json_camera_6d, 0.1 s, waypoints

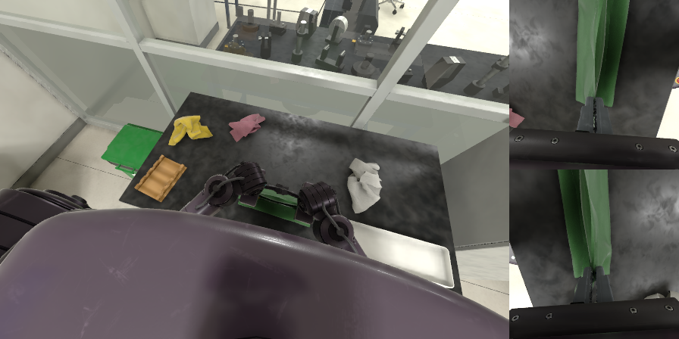R 158 121 646, 6 26 96, 30 -93 23, 6. L 1 77 667, 6 26 96, -30 92 -24, 2. Base. Head 15 62. Camera 1558, 0 -47 -88
{"right": {"position": [0.158, 0.121, 0.646], "rotation": [-0.950, -0.279, 0.138, 0.304, -0.925, 0.227], "gripper": 0.006}, "left": {"position": [0.001, 0.077, 0.667], "rotation": [0.951, 0.279, -0.131, -0.303, 0.923, -0.235], "gripper": 0.002}, "base": [0.000, 0.000, 0.000], "head": [0.261, 1.082]}

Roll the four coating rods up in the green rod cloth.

{"right": {"position": [0.143, 0.161, 0.624], "rotation": [-0.951, -0.279, 0.136, 0.307, -0.912, 0.274], "gripper": 0.005}, "left": {"position": [-0.014, 0.116, 0.646], "rotation": [0.951, 0.280, -0.128, -0.305, 0.910, -0.279], "gripper": 0.004}, "base": [0.000, 0.000, 0.000], "head": [0.261, 1.076]}
